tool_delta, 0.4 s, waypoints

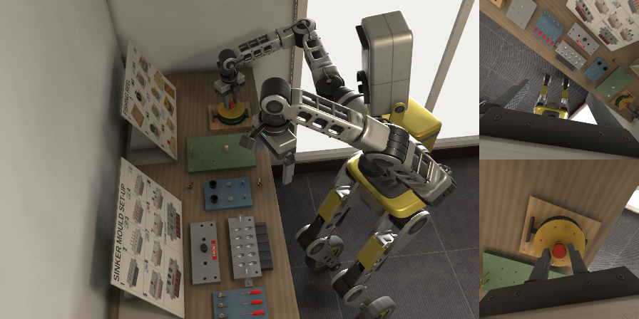R -75 1264 1387, 0 100 0, 78 0 62, 34. L 52 863 735, 0 100 0, -50 0 86, 110. Base. Camera 2166, -2 76 65, 100 3 0

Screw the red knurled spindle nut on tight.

R500500500500500453466 L500500500 B500500500
